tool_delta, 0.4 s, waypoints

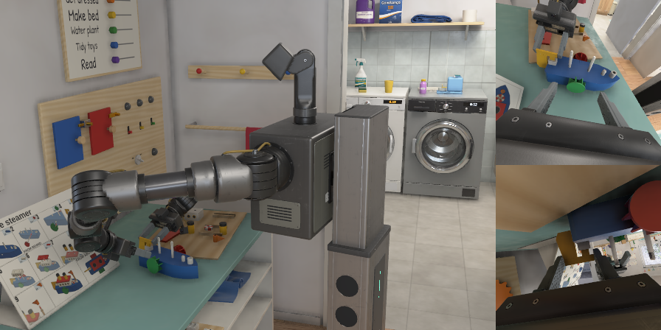R -352 718 1725, -54 42 -73, 80 0 -60, 55. L -356 689 1561, 51 53 67, 80 0 -60, 76. Base. Camera 792, -1 26 97, 100 2 0

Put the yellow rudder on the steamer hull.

R511500505500500500490 L500500500 B500500499
